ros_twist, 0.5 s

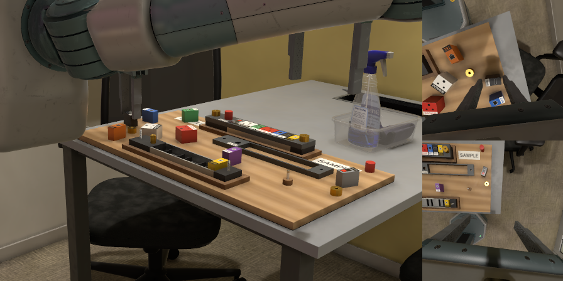R 483 -308 289, 0 0 -100, 0 -100 0, 128. L 519 434 58, 0 0 -100, 5 100 0, 60. Camera -299 -988 497, 59 75 -30, 79 -61 2

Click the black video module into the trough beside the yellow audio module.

right_twist: {linear: {x: 0.000, y: 0.000, z: 0.000}, angular: {x: 0.00, y: 0.00, z: 0.00}}
right_gripper: {position: 0.128}
left_twist: {linear: {x: -0.001, y: -0.003, z: 0.001}, angular: {x: 0.00, y: 0.00, z: -0.02}}
left_gripper: {position: 0.034}
